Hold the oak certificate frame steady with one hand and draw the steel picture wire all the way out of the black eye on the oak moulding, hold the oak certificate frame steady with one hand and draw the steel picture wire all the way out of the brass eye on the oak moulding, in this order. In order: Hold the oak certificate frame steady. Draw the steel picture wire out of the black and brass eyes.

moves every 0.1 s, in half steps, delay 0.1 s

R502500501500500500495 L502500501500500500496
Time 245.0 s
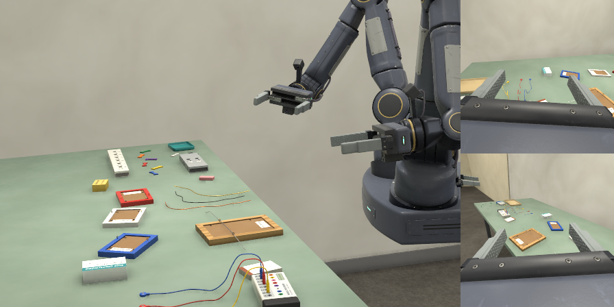C511 R526571763453507412413482546110e600504814 L546568618400507496497509600110e611497661

R497504497504500502500 L493502501503500497500
R491510490508498501484 L482508501505500494486
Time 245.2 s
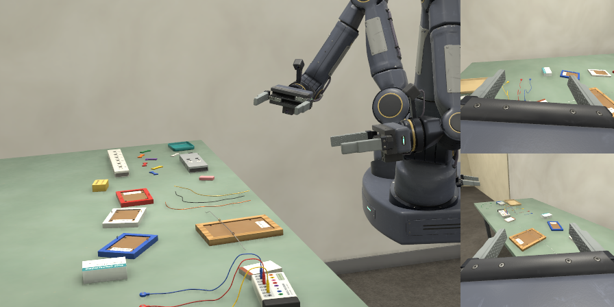C511 R526572762452508412413481545110e599504815 L545569618400508496497508600110e611497661

R480522480517498501500 L463518505510502487500
R469534471528498501471 L444528512515504481475
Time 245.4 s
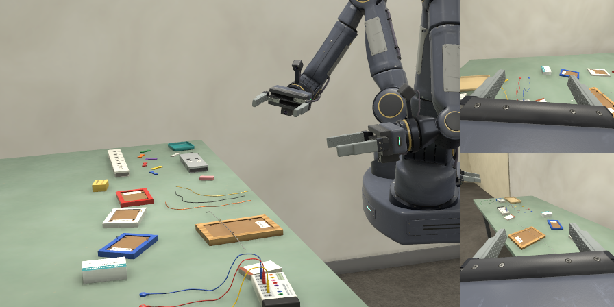C511 R524573761453510412413479544106e599504815 L543570619401510497497506600107e611497661

R464542464534496502500 L435534523520504476500
R462542463536496503484 L437540533519502471489
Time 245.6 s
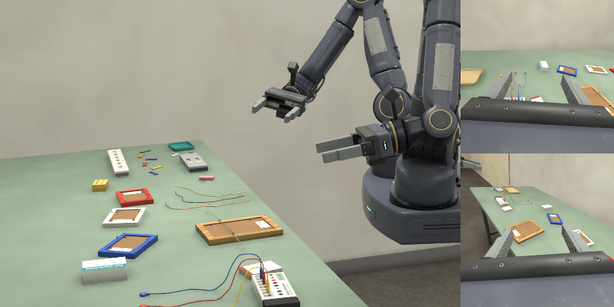C511 R521577758454520413412474540081e597504815 L536573620402518499499500600085e612497661

R461542461536496503500 L441542544519502471500
R458542462536496503487 L445542550517502472489
